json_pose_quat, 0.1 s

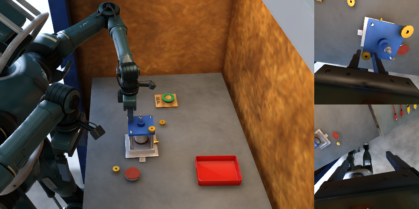R 299 -186 366, 0 0 -100, 0 -100 0, 110. L 342 242 139, 0 0 -100, 22 -98 0, 34. Base. Camera 610 -768 1105, -12 74 -66, 98 17 2
{"right": {"position": [0.299, -0.186, 0.366], "rotation": [0.000, -1.000, 0.000, 0.000], "gripper": 0.110}, "left": {"position": [0.342, 0.242, 0.139], "rotation": [0.001, 0.994, 0.111, -0.002], "gripper": 0.034}, "base": [0.000, 0.000, 0.000]}

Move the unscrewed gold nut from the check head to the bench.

{"left": {"rotation": [0.001, 0.994, 0.108, -0.002]}}
